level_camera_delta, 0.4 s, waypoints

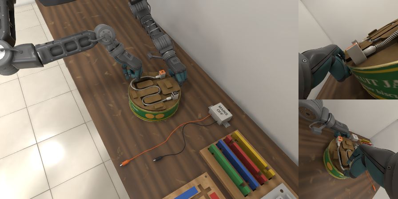R -53 705 662, -3 99 -12, 97 0 -22, 13, tips 15 27 124, 15 67 125, 7 44 74, -10 40 66. L 158 781 680, 25 83 -50, -38 56 73, 0, tips 17 -40 105, 20 -52 108, 7 -44 68, -10 -41 61. Base. Camera 826, 2 79 61, 100 -3 0

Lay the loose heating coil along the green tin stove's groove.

R554492539514453487501t500500500i500500499m500500499r500500499 L499500500500500500501t500499499i500502499m500499500r500500500 B500500500
